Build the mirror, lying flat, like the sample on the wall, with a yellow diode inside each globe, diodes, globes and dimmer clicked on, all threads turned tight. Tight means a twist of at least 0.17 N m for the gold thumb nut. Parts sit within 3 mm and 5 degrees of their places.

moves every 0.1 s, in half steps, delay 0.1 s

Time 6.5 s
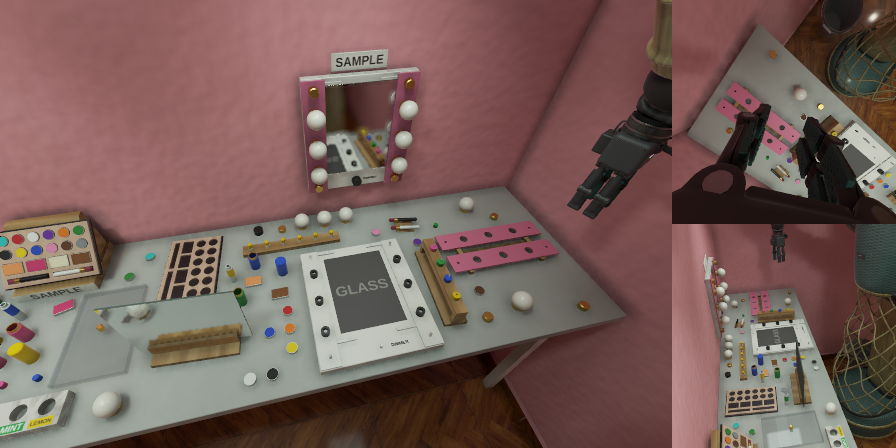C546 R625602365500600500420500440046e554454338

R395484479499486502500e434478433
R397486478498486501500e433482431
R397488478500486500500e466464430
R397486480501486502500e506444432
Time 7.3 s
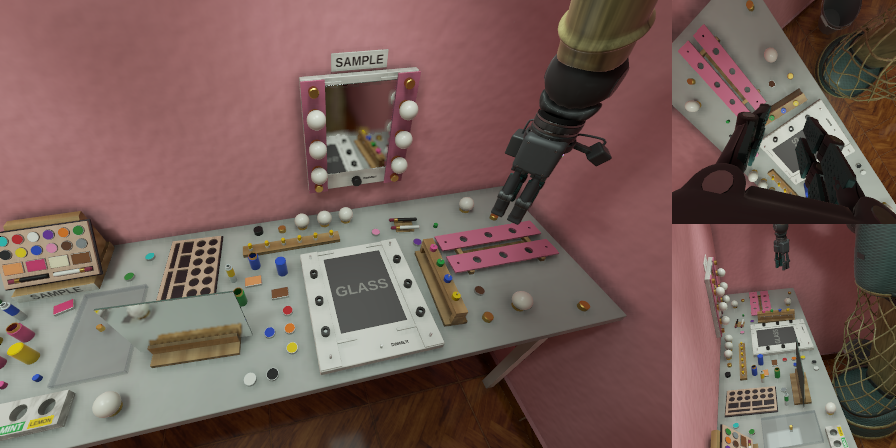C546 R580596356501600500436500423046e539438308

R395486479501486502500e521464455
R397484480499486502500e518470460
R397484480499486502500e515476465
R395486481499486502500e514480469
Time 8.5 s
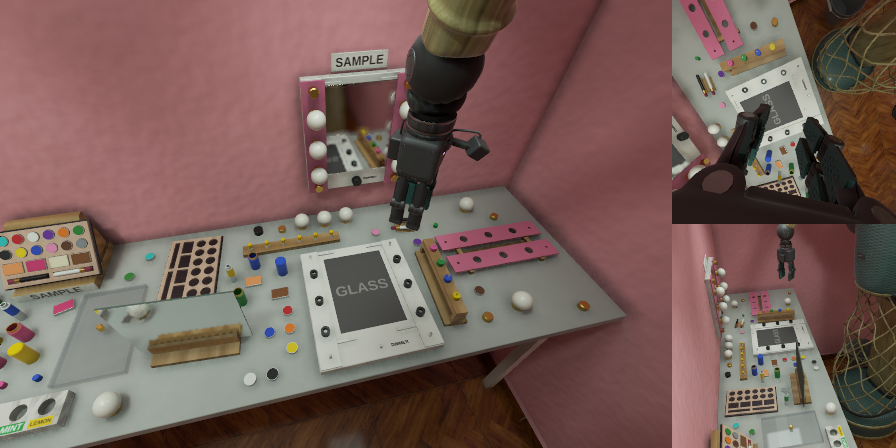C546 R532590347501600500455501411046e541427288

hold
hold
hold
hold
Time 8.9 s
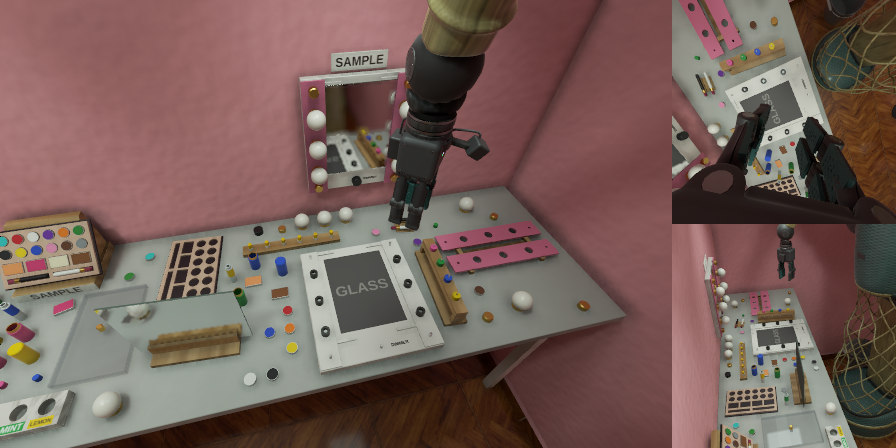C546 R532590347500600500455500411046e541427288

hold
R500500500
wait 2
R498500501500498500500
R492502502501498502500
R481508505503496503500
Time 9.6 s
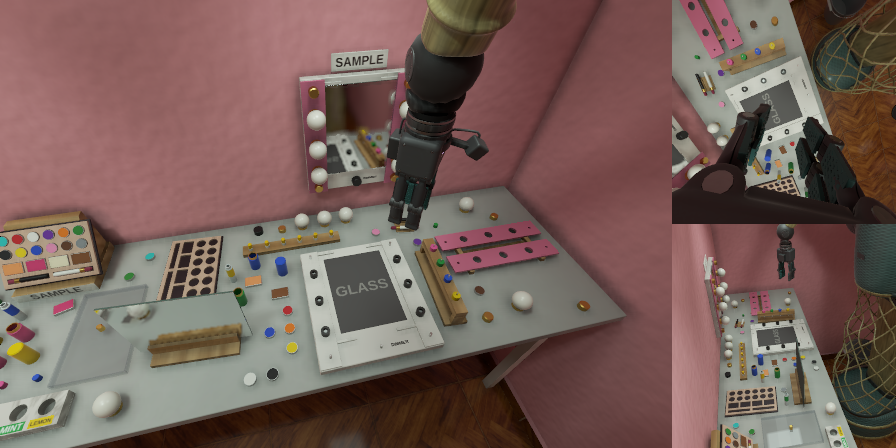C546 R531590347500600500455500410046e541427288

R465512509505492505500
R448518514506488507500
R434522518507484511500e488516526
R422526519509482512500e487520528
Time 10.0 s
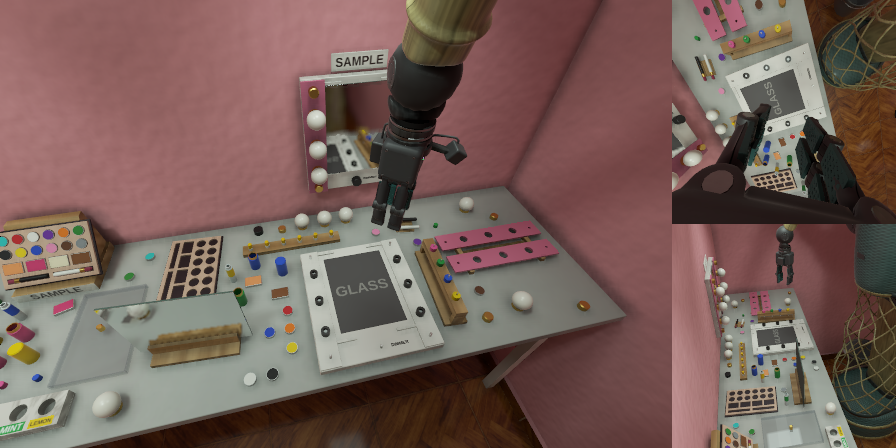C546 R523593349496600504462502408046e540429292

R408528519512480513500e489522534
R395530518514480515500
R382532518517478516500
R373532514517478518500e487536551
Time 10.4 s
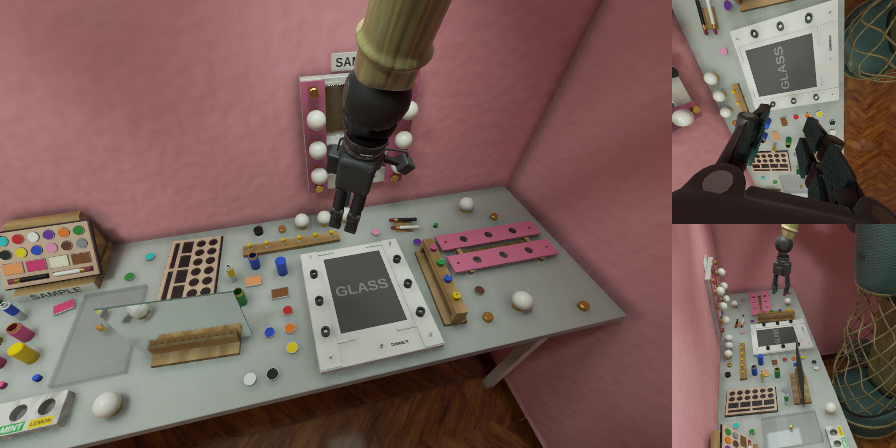C546 R502600354485598511475507403046e536434298

R367532507517478518500e486540554
R364530502519480518500
R361526499521482517500
R360522495521484515500e488552563
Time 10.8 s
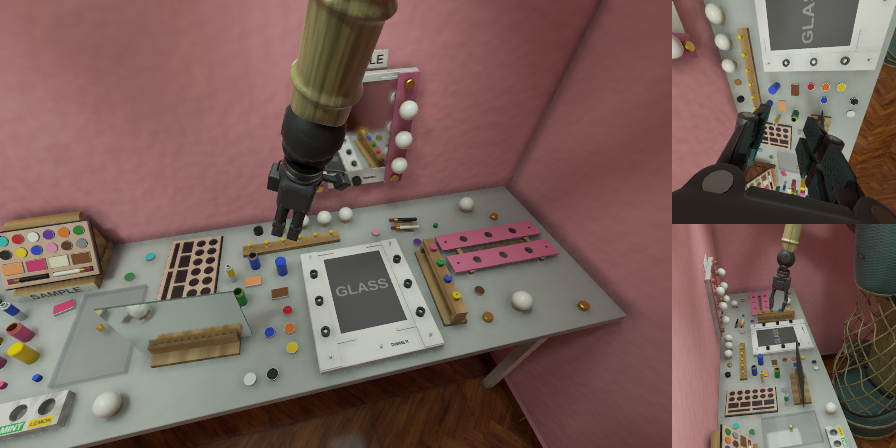C546 R473607355471593521489518402046e531443308

R362518488520488513500e489558565
R369514482517490510500e494562570
R378512479517492508500e497568573
R388508479514496505500e497572571
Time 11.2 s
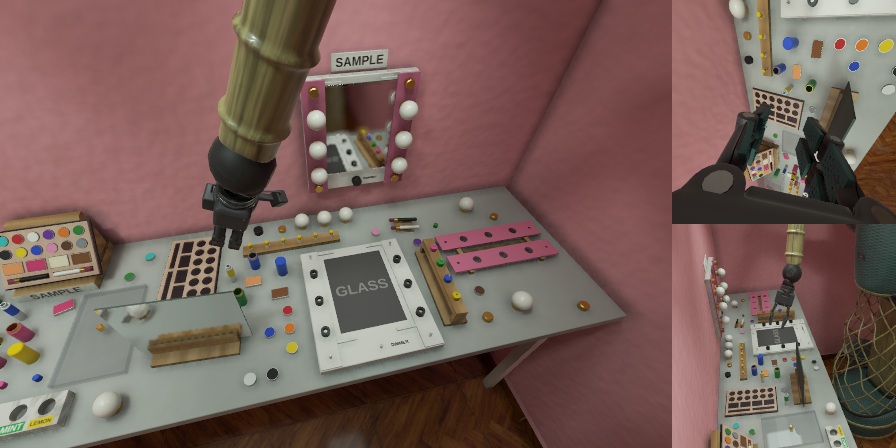C546 R444610352462587530496531405046e526455319

R400506475511500501500e498574567
R412504474507500496500e494576560
R423504469504500491500e492576554
R438502469501502487500e492574546
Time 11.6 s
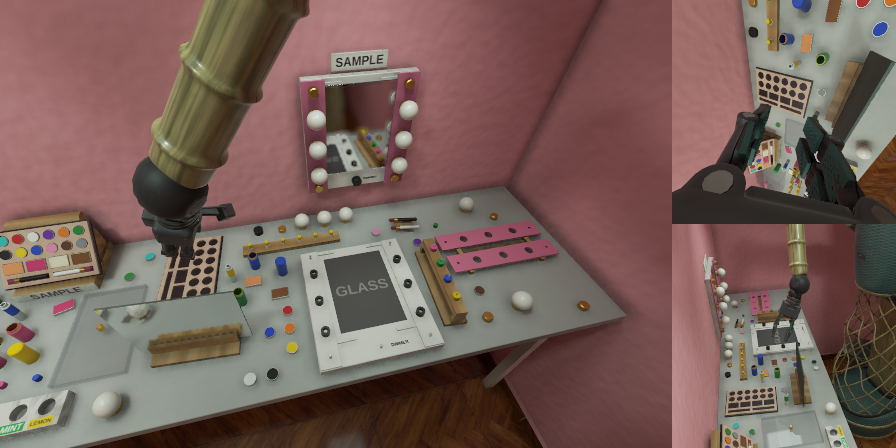C546 R423612347463586536497538407046e524470331

R450502468496502486500e492572539
R459502465491500484500e491568534
R470500465489500482500e492566531
R476500467486498481500e496566530
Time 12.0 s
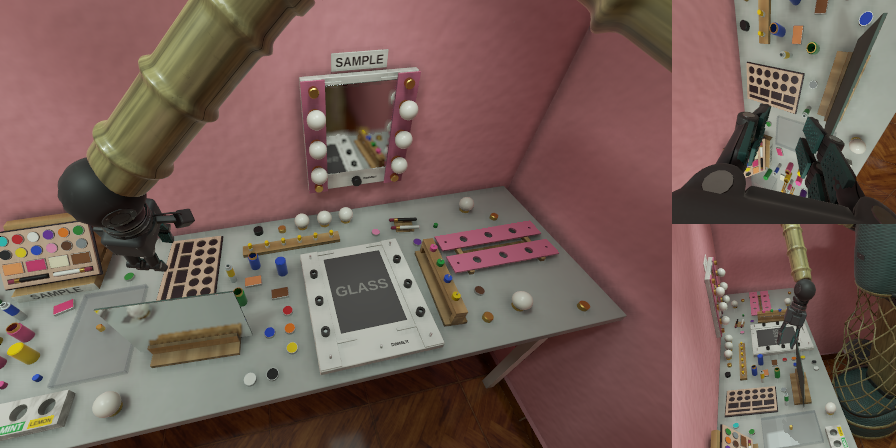C546 R413612340475591533501534406046e522485340

R483500467483496482500e497562526
R489498468481496482500e498556521
R494496471481496482500e497556519
R496494472481494484500e498550517
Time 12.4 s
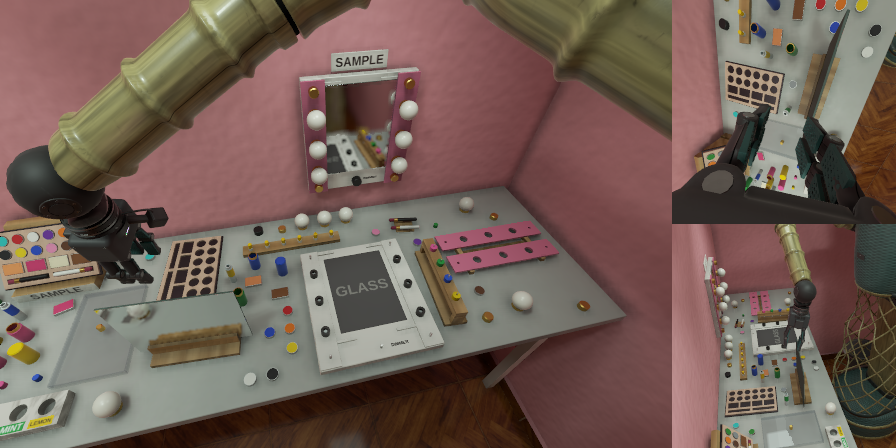C546 R410612333487597520507521403046e521499345

R498494476482492486500e500544515
R501494479482494488500e499538511
R502494483483494490500e501534510
R500494485488496493500e500524506
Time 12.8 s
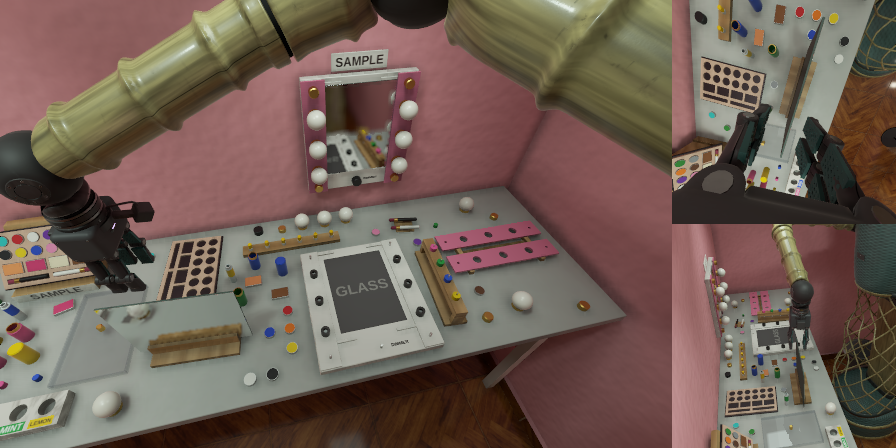C546 R409610328497600506513507401046e521508349

R501496489490496494500e499518504
R500498494
R501498498498500499500
hold
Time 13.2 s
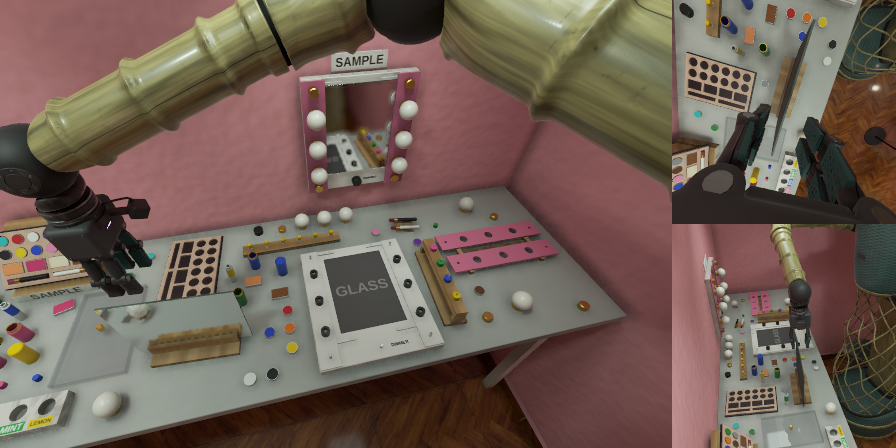C546 R409609327500600500516500401046e521512350

R500500500
hold
hold
R499512498
R499532498
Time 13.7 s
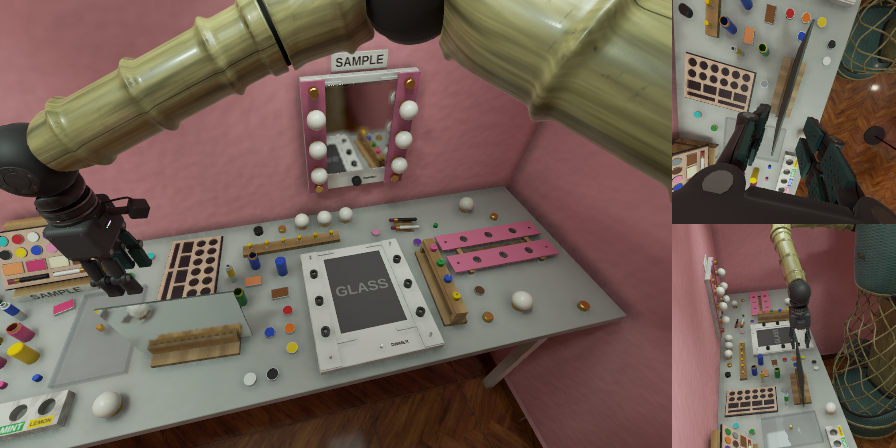C546 R409610327500600500515500401046e521512350

R499540498
R500534500e497526503
R500522500e501520504
R502516499
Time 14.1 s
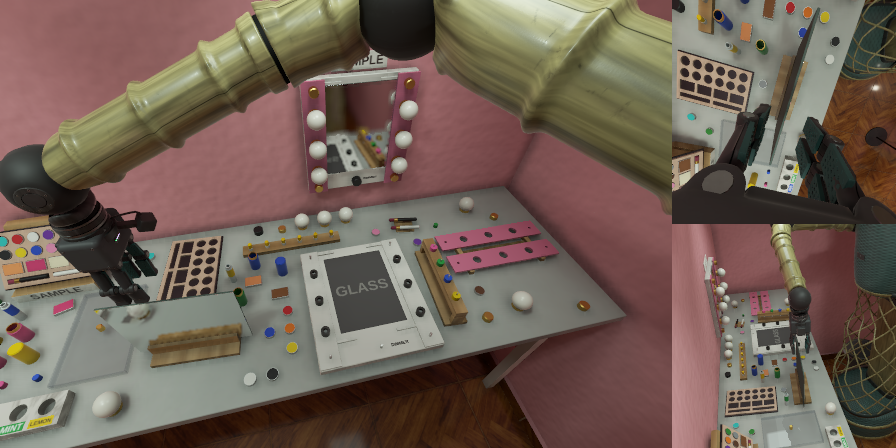C546 R409617326500600500515500401046e520517350

R500508500
R499504498
hold
hold
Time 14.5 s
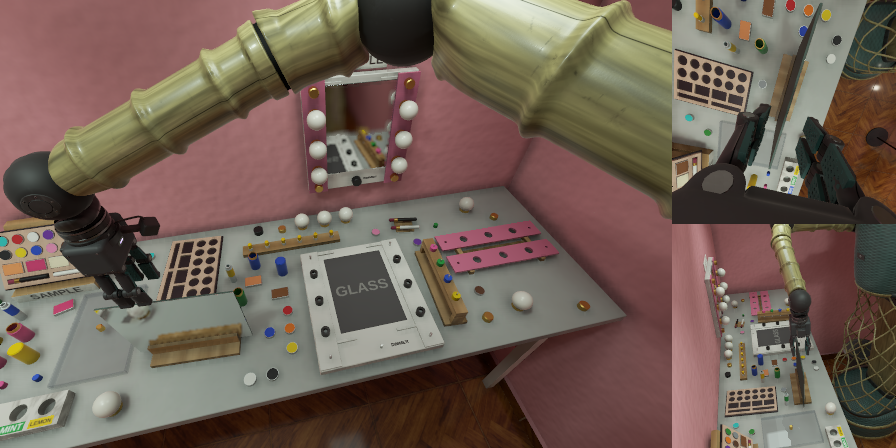C546 R409619326500600500515500401046e519518350

hold
R502518499500498500500
R503538497
R505546496
R503544497e499528502
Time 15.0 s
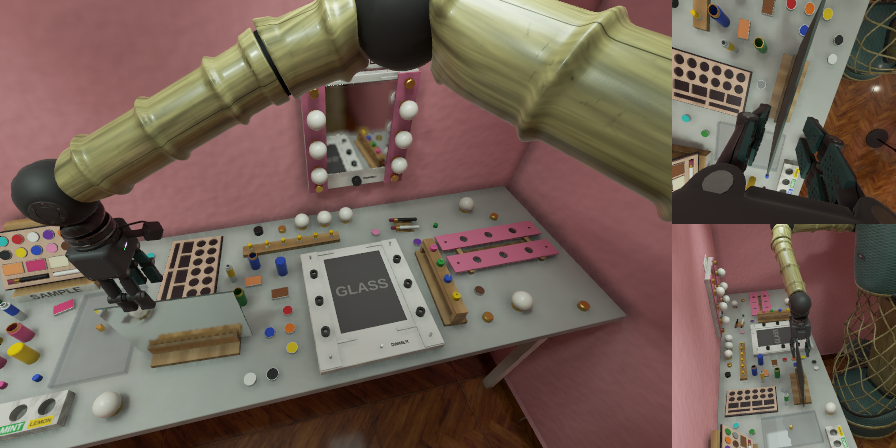C546 R410623326500600500516500401046e519520349

R503536497
R502530499
R500528500
R500526500
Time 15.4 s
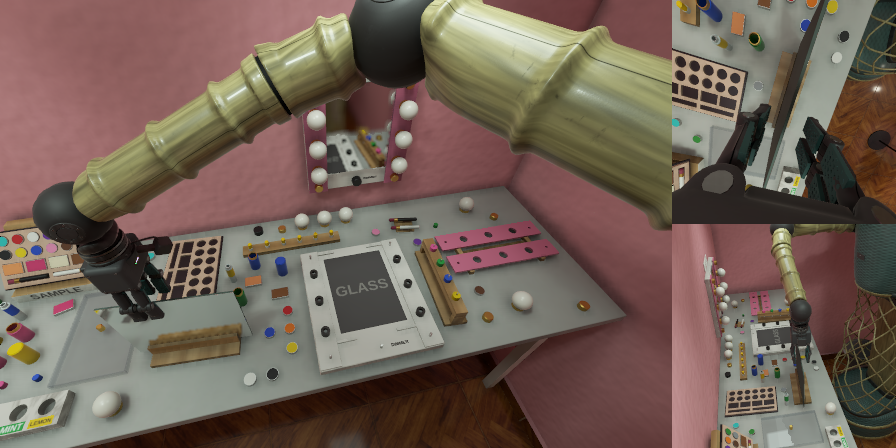C546 R410631326500600500516500401046e518525349

R500516500
hold
hold
R500498500500500500460
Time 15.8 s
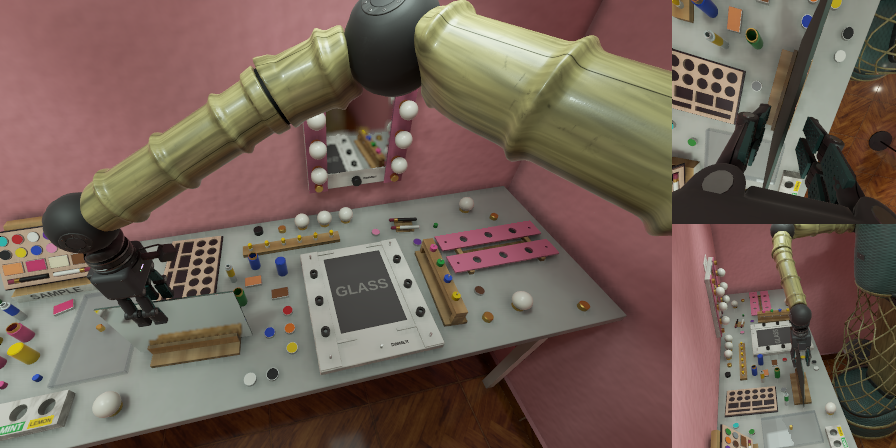C546 R410635326500600500516500401046e517527349

R500498500500500500460
R500500500500500500460
R500500500500500500478
hold
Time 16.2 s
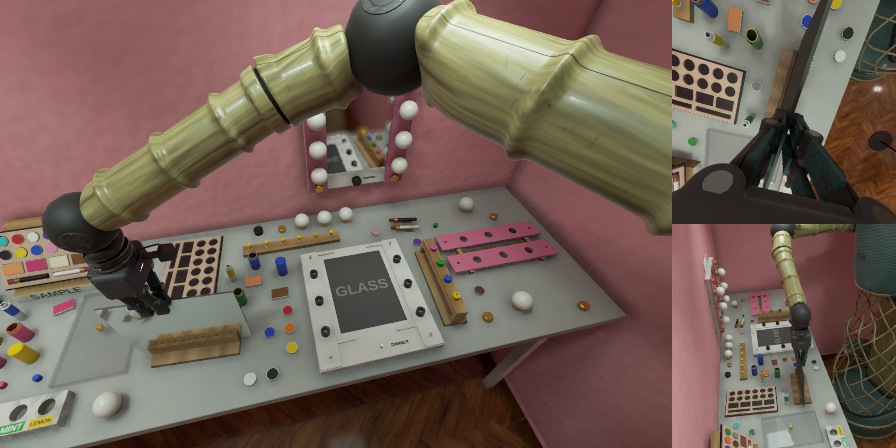C546 R410635326500600500516500401004e517527349

hold
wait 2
R500470500e507486504
R500436500e514466506
R500408500e516446504
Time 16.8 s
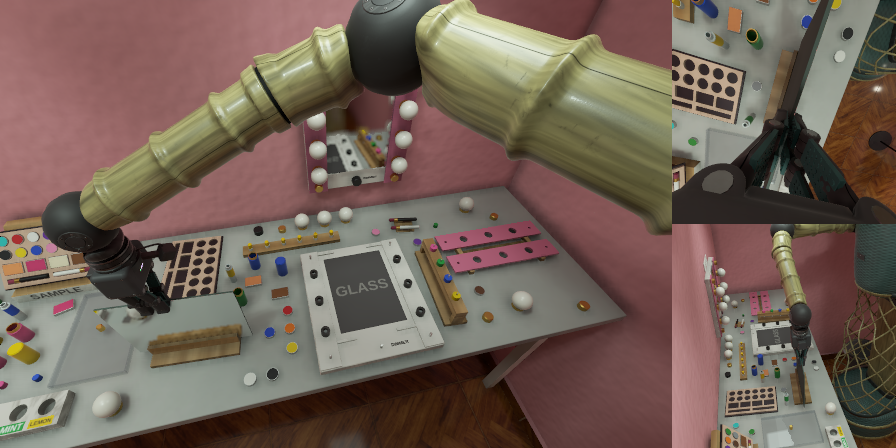C546 R410633326500600500516500401004e518526349

R503402497e518444504
R511400503500500500500e525442508
R526408512498504501500e540446518
R556434524493520504500
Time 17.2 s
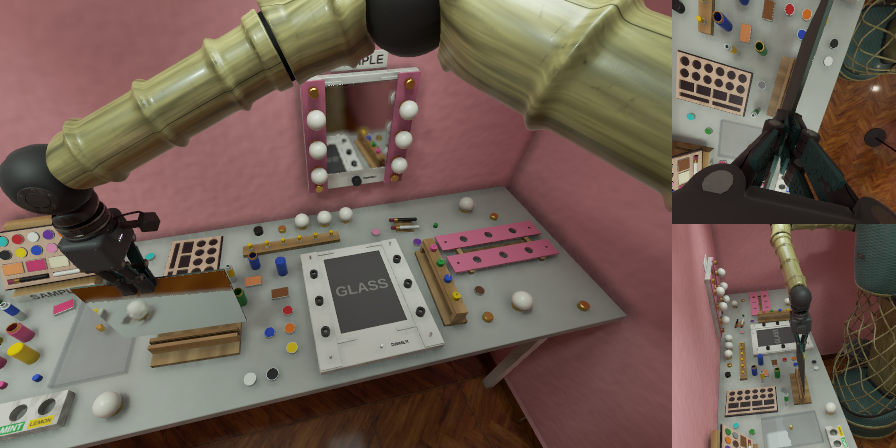C546 R411613326500600500516500401004e522514351

R586460533488536508500
R602482540486540508500e616480562
R605492542486538508500e622494560
R602498540485536506500e622496552
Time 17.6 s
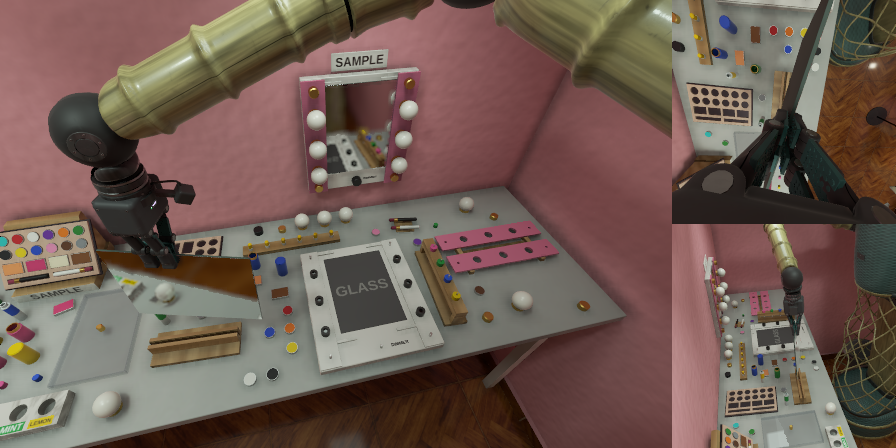C546 R427604332493600494495493400004e542506361

R602498539485536506500e624494543
R604498538487538506500e626496536
R607498541488538508500e631498531
R605496542486536508500e633500524
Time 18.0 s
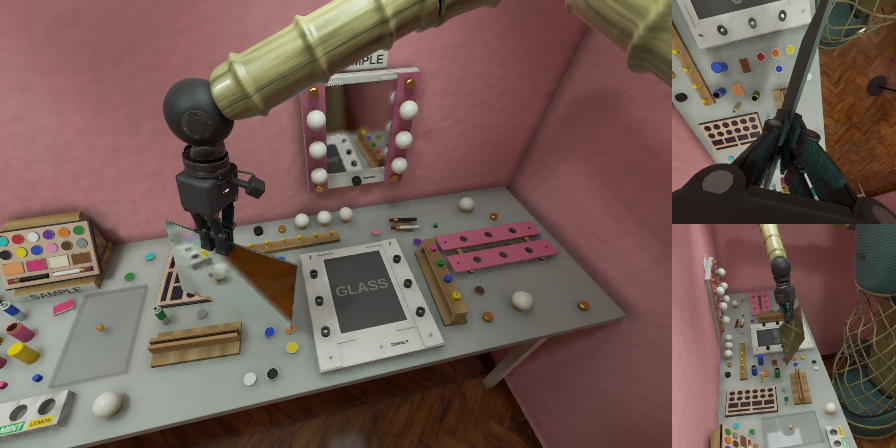C546 R449604341484598487468483407004e569505371

R602498540485536506500e633504517
R602498539485536506500e631508510
R602496539486536508500e635510502
R602496540486536508500e635510494
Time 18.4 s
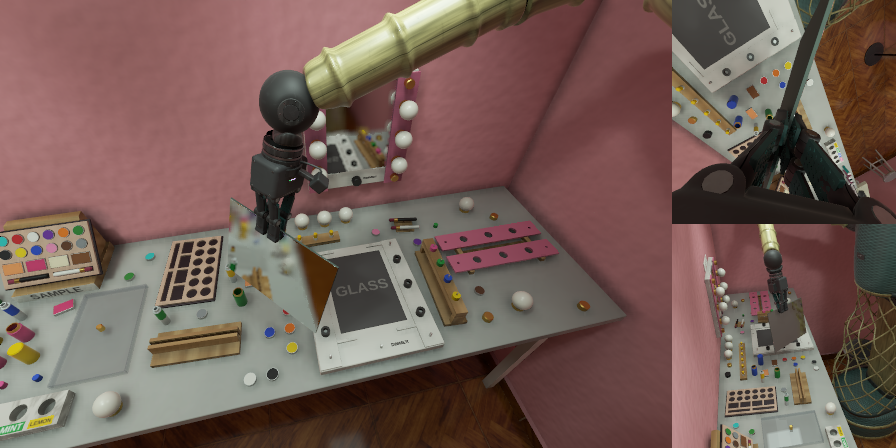C546 R472604350474595483446471421004e598505374

R602498540488536508500e636516488
R600498539488536508500
R600496539486536508500
R600496539486538508500e634526466
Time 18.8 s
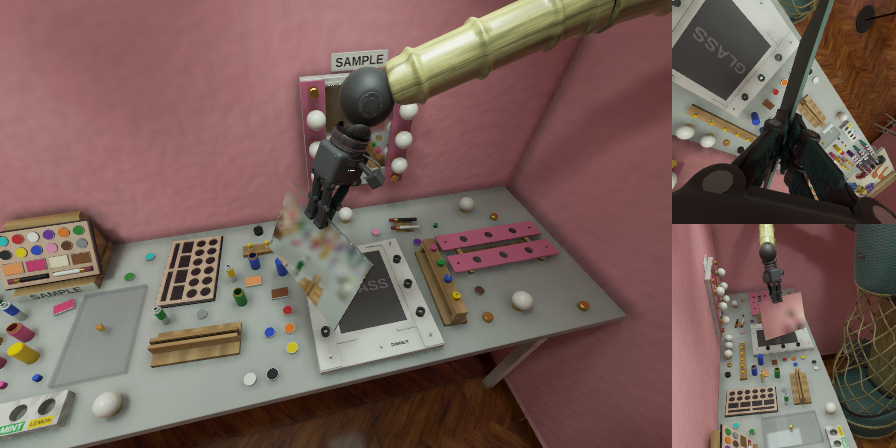C546 R494604359462591483429460442004e628508372

R600498539486538508500
R595504538486538508500
R582512534486536508500e600530456
R549524520491524506500e561532473
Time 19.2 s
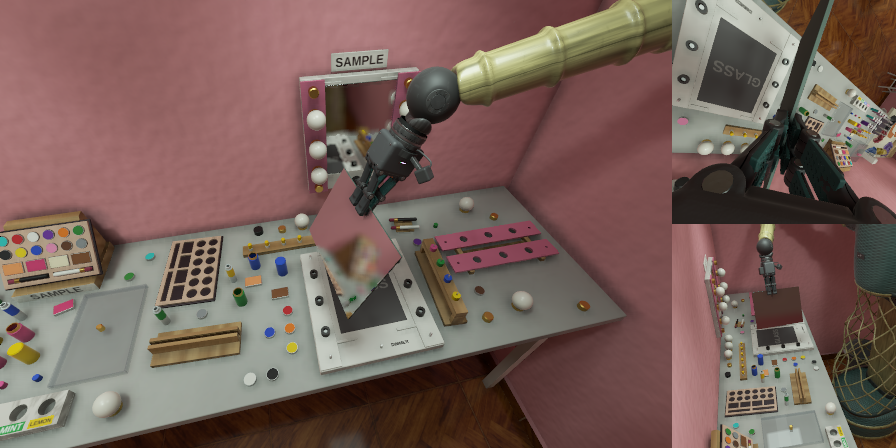C546 R516604368452587487419450469004e655513363

R517536508495512504500
R490540501
R478540496
R476538494
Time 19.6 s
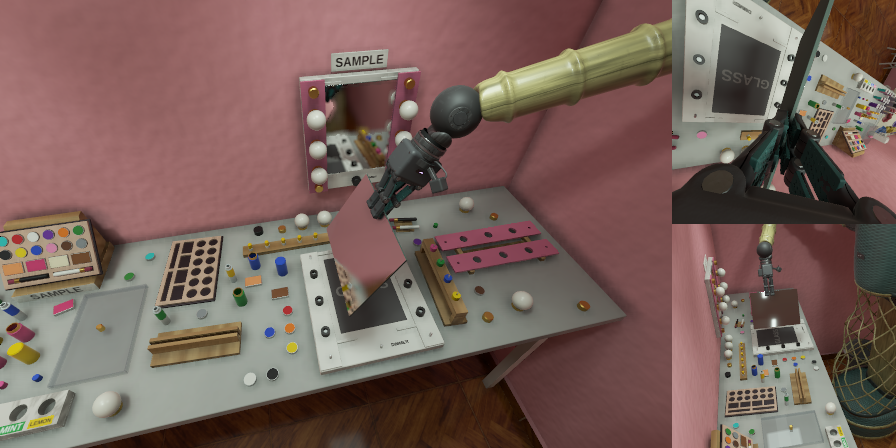C546 R521612371448585489417447481004e662518361

R478538494e470516519
R482540495e475520515
R489542497e480518512
R493544496e482520511
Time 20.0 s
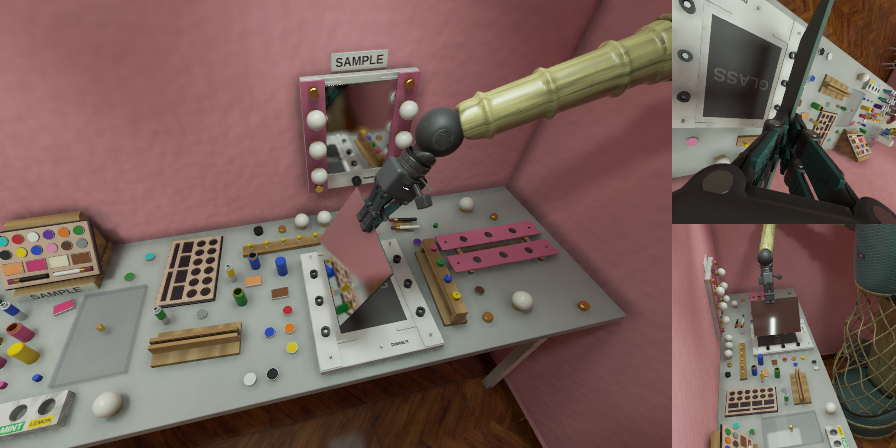C546 R517621370448585489417447481004e655520365

R493542496e482520511
R495540495e484520509
R495532497e488516508
R497520497e495510504
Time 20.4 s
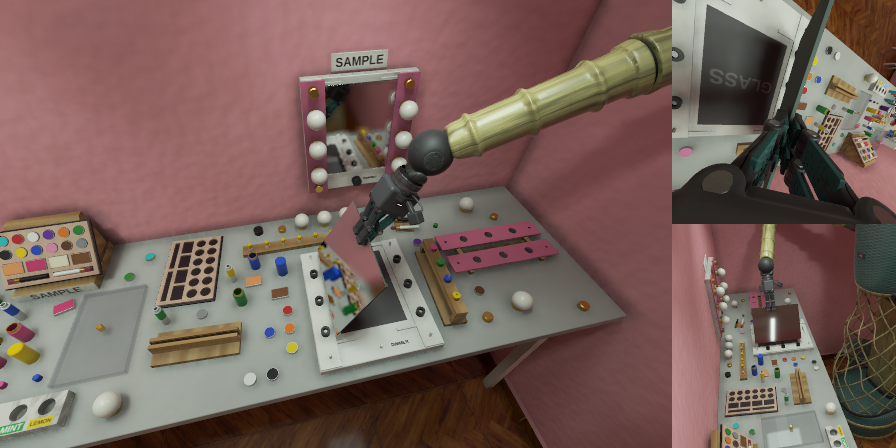C546 R515631370448585489417447481004e650524367

R498508499e494510502
R499502498
R499498498
hold
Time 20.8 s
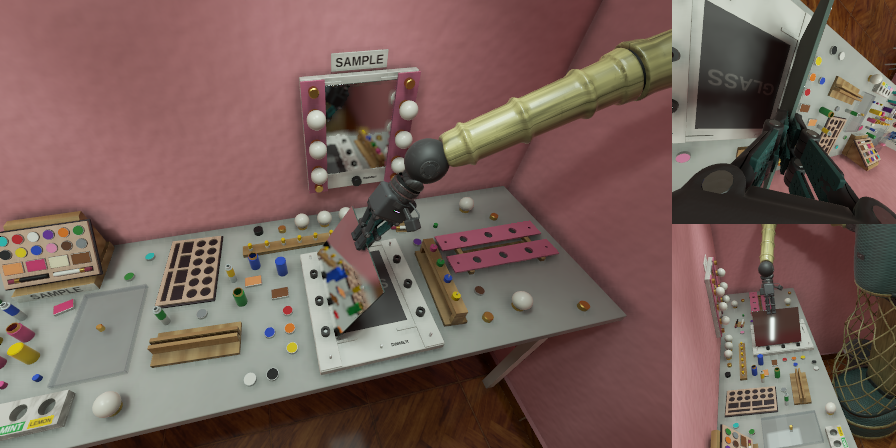C546 R514635369448585489417447481004e648526368

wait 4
R499496496
R499496496499502502500
hold
hold
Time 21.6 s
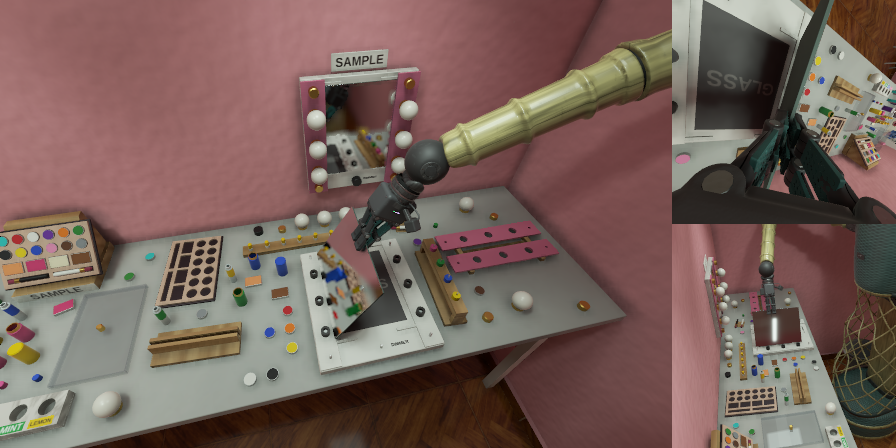C546 R514635369448585489417447482004e648526368

hold
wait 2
R502498499498498501500
R505502503
R505504505
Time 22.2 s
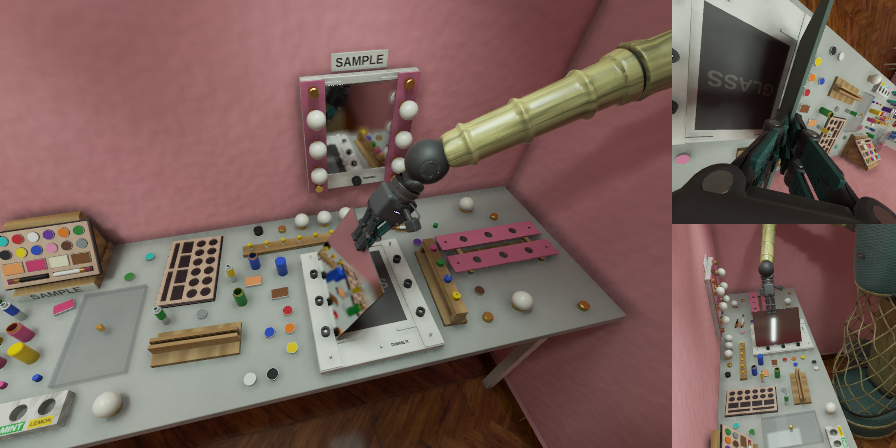C546 R515635369449585488417447481004e648526368

R505504505499500502500
hold
R502498499
hold
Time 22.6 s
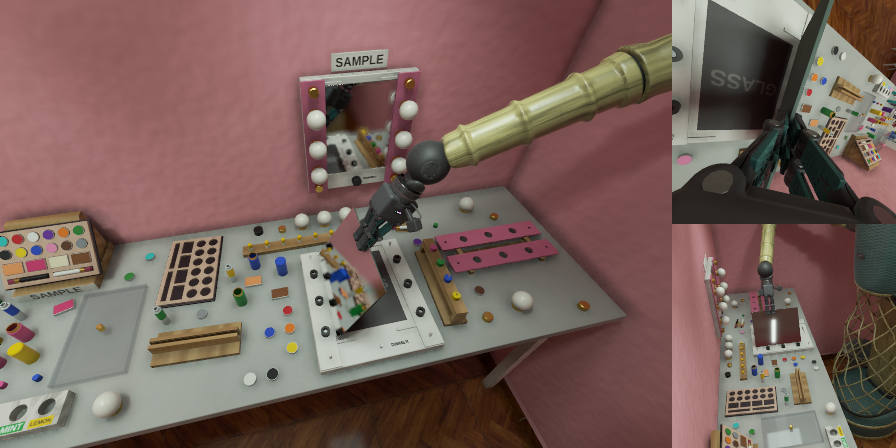C546 R516636370448585488417447481004e649527368

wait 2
R499502498498500501500
R500506500
R500506500
R499502498
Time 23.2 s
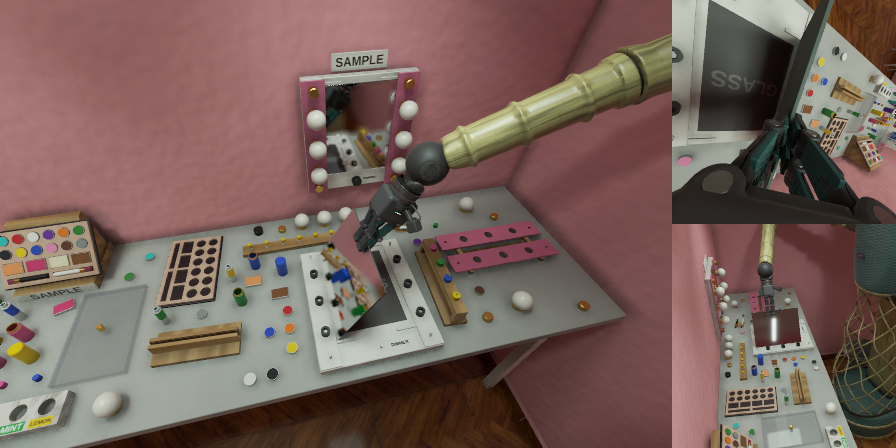C546 R516637371449585488417447482004e649527368

R499500498
hold
R499498498496500501500
hold
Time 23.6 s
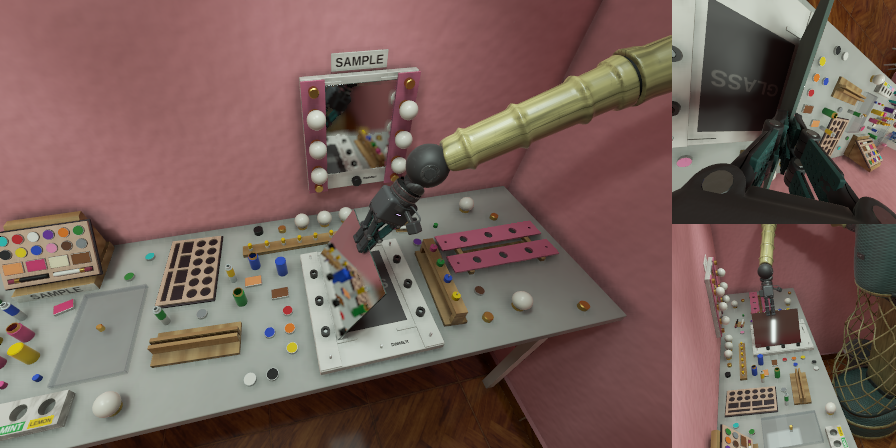C546 R516638371448585488417447481004e649528368

hold
hold
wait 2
R499500498
hold
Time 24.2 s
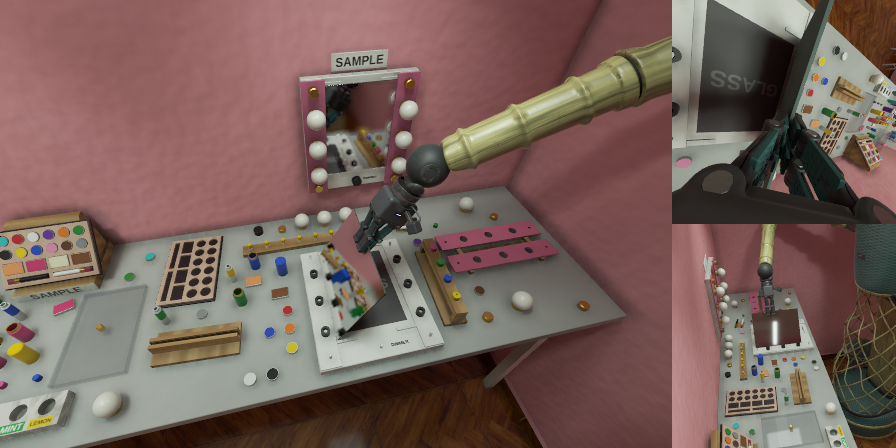C546 R516638371448584487418446482004e649528368

hold
hold
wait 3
R499500496499500498538
hold
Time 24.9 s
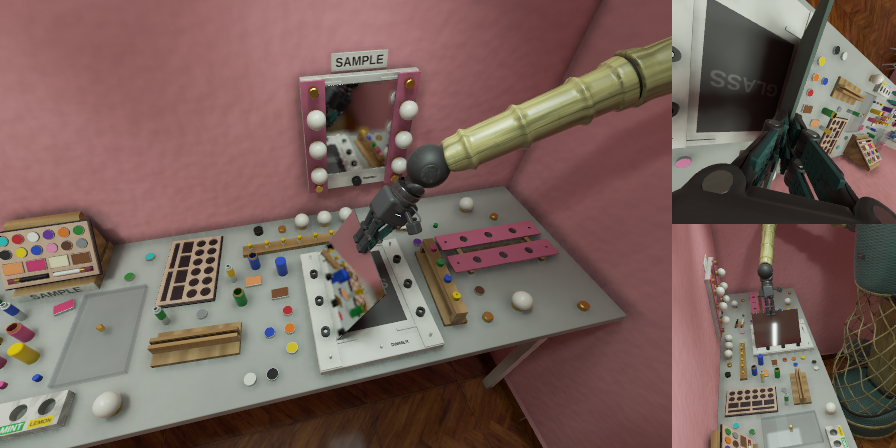C546 R516638371447584488418446482004e649528368

R498500499
hold
hold
hold
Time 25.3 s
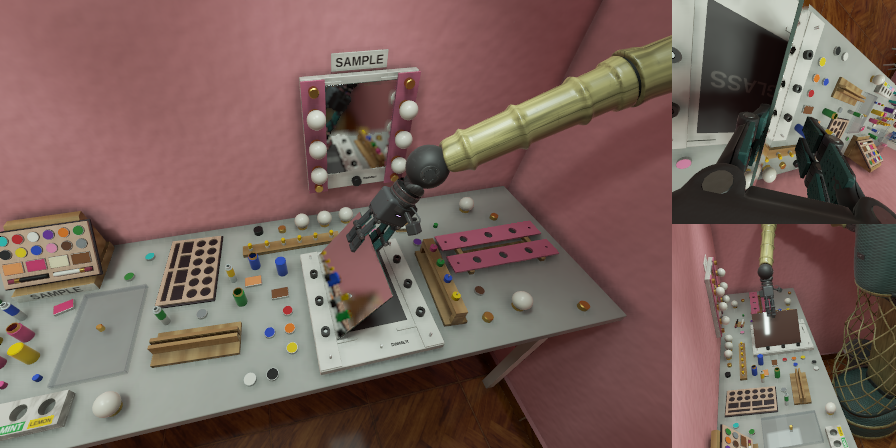C546 R516639370448585488417447482044e648528368

R509508502501500496500
R524524506504500491500
R535536507506502490500e508502498
R539542508505502488500e508510498
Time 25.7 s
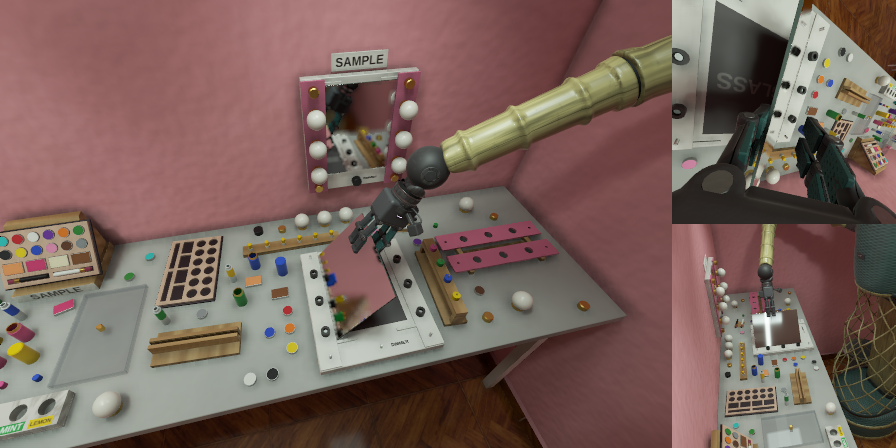C546 R518641371451586488416449481044e648527368

R539546508503500489500e500512500
R535548507501500489500
R531546506501500489500
R524544504502500491500
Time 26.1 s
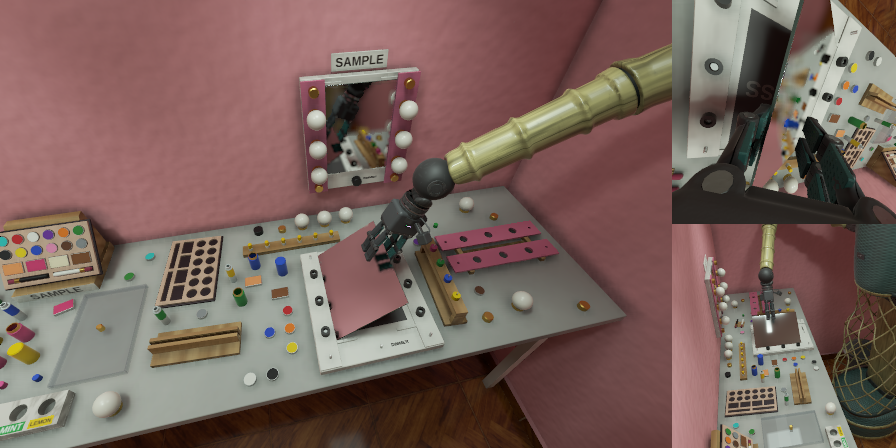C546 R526651373457590491412456481044e649530368

R521542502502500491500
R517540502502500491500e485514506
R513538503502500491500e483516507
R511536501502500491500e481514507
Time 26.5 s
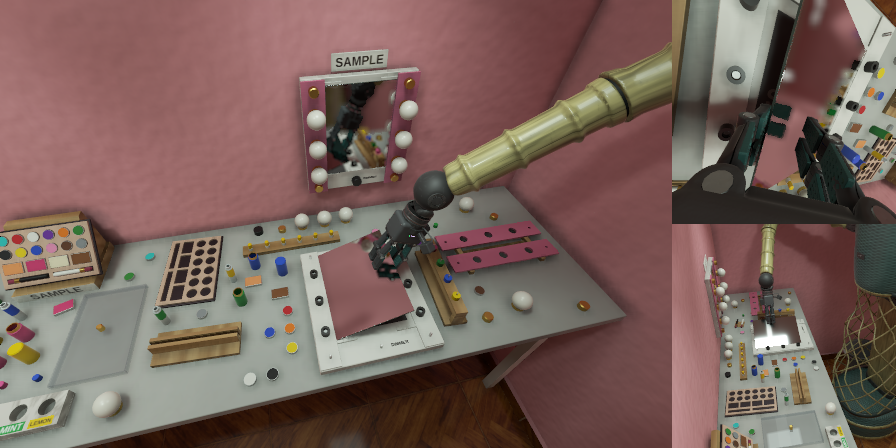C546 R531661374463593492410462480044e646532369

R506532500502502493500
R504528501502502493500
R506522500
R508514500501500498500
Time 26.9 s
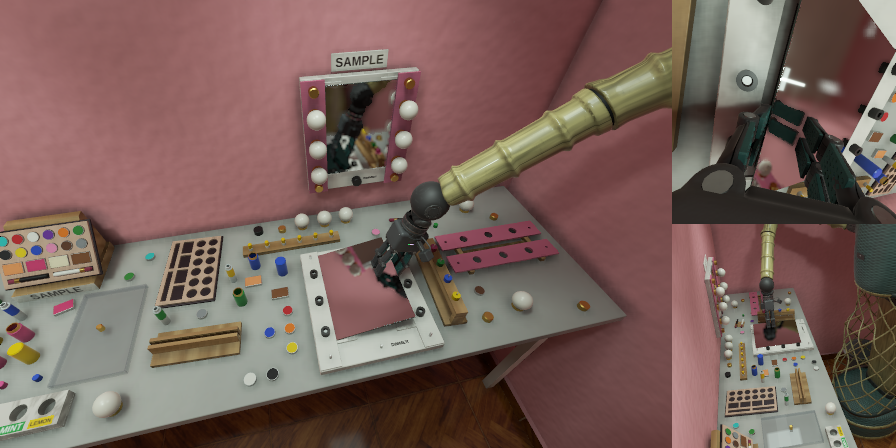C546 R533668374468595493408467480044e642535371

R510508499
R509502502499500498500
R506500500
hold
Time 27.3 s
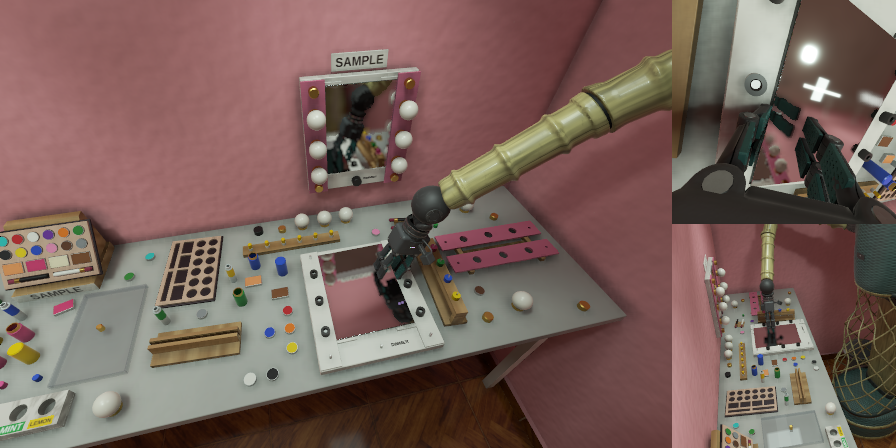C546 R535671375469595494407469479044e642535371

R502500499
hold
hold
hold
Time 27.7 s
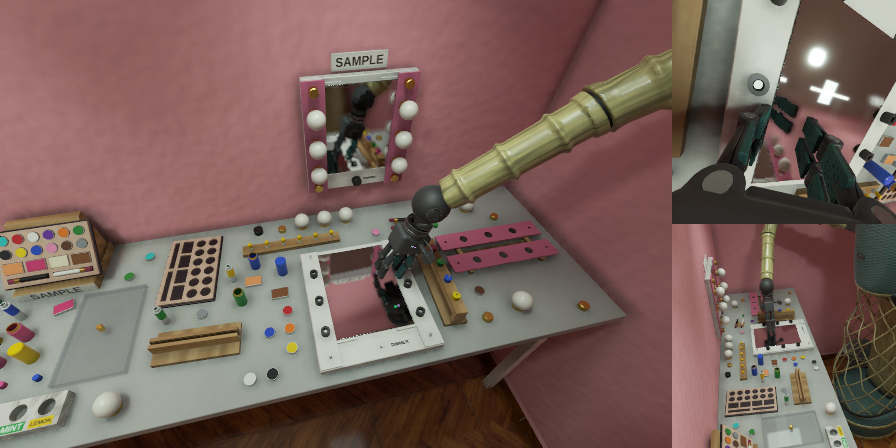C546 R536671375470595493407469480044e642535371

hold
R500498500
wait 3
R498468499
R500436500500500500526e530468490
